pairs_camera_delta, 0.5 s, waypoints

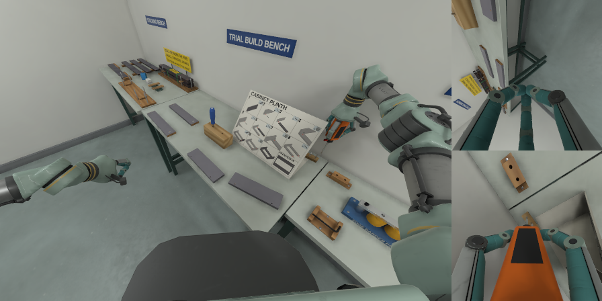R 482 -76 681, 1 70 72, -95 -22 23, 36, tips 0 -29 146, 26 15 145, -17 10 146. L -414 63 620, 6 -1 100, 7 100 0, 0, tips 0 6 147, 7 -5 147, -7 -5 147. Base. Camera 621, 0 -70 -71

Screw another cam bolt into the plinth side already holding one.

R: position x=-2 y=-4 z=+4 grip=-15 thumb thumb_x=+0 thumb_y=+32 thumb_z=-17 index index_x=-37 index_y=-29 index_z=-32 middle middle_x=+33 middle_y=-19 middle_z=-25 | L: position x=-1 y=+0 z=-1 rotation rx=+0.0 ry=+0.0 rz=-0.1 grip=+1 thumb thumb_x=+0 thumb_y=-4 thumb_z=-2 index index_x=-5 index_y=+4 index_z=-3 middle middle_x=+5 middle_y=+2 middle_z=-3 | base forward=+0 left=+0 turn_left=+0.0
